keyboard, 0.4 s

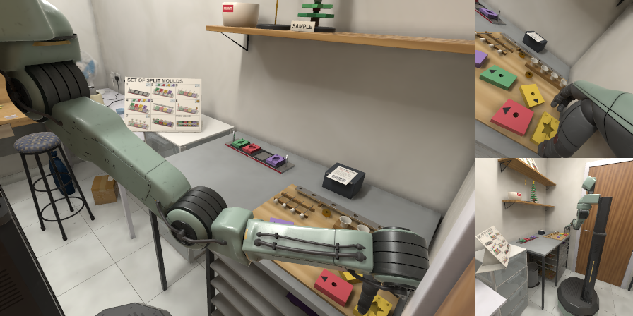R 318 520 356, 1 100 2, 73 -2 68, 79, tips 19 7 149, 31 105 150, 8 106 150, -14 48 79. Base. Camera 594, 2 48 88, 100 -3 0

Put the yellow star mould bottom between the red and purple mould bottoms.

> d1 f5 w1
